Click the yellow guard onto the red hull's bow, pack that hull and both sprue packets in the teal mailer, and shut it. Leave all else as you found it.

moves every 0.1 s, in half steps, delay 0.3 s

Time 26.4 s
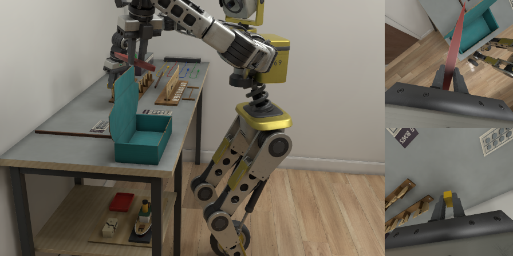C521 R415626703476596512455500411017e475559749 L461565545486597521584500554021e529551530

R555426437499446499500 L511600553503530500500
R559442432501444499500e502470489 L510612545501530501500
R566462425501444499500 L509618541500528500500
R573480417500446500500 L507618539500528500500
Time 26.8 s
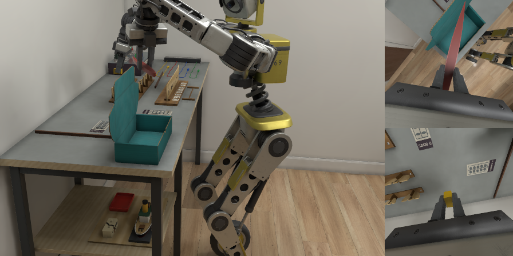C521 R427604689473596500499500400017e478550750 L465578565492597524595500531021e530557528

R575494415499446499500 L507618539500528500500
R575506415499444499500 L509616538500530500500
R573522417499444499500e477494460 L510614539501530501500
R570538423500444500500 L509608541501526501500
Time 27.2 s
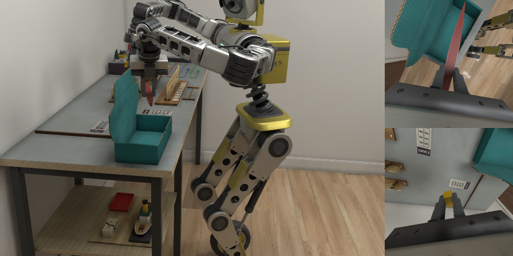C521 R442597672476596490540501408017e476546745 L467604574498597526599500510021e530567527

R563556431500446500500 L508570545500516500500
R558572437499446499500 L506528544500506500500e481506509
R555582442499444499500 L503504527500502500500
R554586444500444500500 L500500508
